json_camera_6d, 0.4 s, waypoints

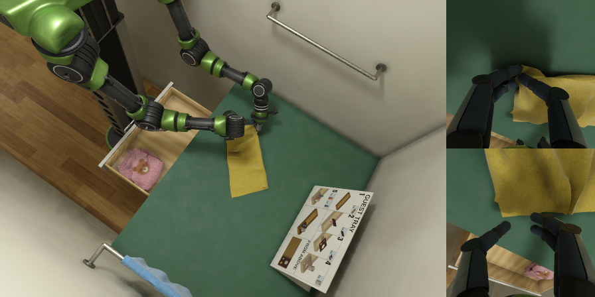R 19 -79 1425, -9 33 94, 13 94 -32, 32, tips 0 -25 145, 12 24 147, -12 23 146. L 158 -115 1493, -8 35 93, 14 93 -34, 0, tips 0 4 141, 12 -7 145, -12 -7 144. Base. Camera 2170, 9 -33 -94
{"right": {"position": [0.019, -0.079, 1.425], "rotation": [0.987, -0.096, 0.129, 0.133, 0.939, -0.318], "gripper": 0.032, "thumb": [0.000, -0.025, 0.145], "index": [0.012, 0.024, 0.147], "middle": [-0.012, 0.023, 0.146]}, "left": {"position": [0.158, -0.115, 1.493], "rotation": [0.987, -0.099, 0.127, 0.136, 0.932, -0.335], "gripper": 0.000, "thumb": [0.000, 0.004, 0.141], "index": [0.012, -0.007, 0.145], "middle": [-0.012, -0.007, 0.144]}, "base": [0.000, 0.000, 0.000]}

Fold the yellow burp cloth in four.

{"right": {"position": [0.019, -0.079, 1.425], "rotation": [0.987, -0.096, 0.129, 0.133, 0.939, -0.318], "gripper": 0.032, "thumb": [0.000, -0.025, 0.145], "index": [0.012, 0.024, 0.146], "middle": [-0.012, 0.024, 0.146]}, "left": {"position": [0.176, -0.119, 1.495], "rotation": [0.987, -0.099, 0.126, 0.136, 0.932, -0.335], "gripper": 0.000, "thumb": [0.000, -0.010, 0.133], "index": [0.012, 0.006, 0.138], "middle": [-0.012, 0.006, 0.138]}, "base": [0.000, 0.000, 0.000]}
